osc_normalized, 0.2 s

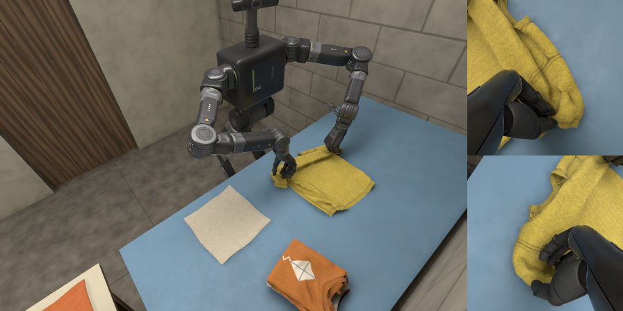R 335 -157 846, -7 -39 -92, 15 91 -39, 30, tips 15 25 124, 21 71 126, 4 70 125, -13 68 122, -28 70 109. L 393 177 828, 12 42 -90, 24 87 44, 0, tips 14 -37 126, 20 -50 125, 4 -50 125, -12 -47 121, -28 -49 109. Base. Camera 873 -732 1712, -61 39 -69, 61 79 -9

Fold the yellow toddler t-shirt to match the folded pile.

[0.009, -0.027, 0.067, 0.086, -0.015, 0.031, 0.46, 0.000, 0.000, -0.001, 0.000, -0.003, -0.002, 0.000, -0.007, -0.003, 0.000, -0.015, 0.000, -0.001, -0.015, 0.000, 0.000, 0.000, 0.000, 0.000, 0.000, 0.000, 1.00, 0.000, 0.000, 0.000, 0.000, 0.000, 0.000, 0.000, 0.000, 0.000, 0.000, 0.000, 0.000, 0.000, 0.000, 0.000, 0.000, 0.000, 0.000]
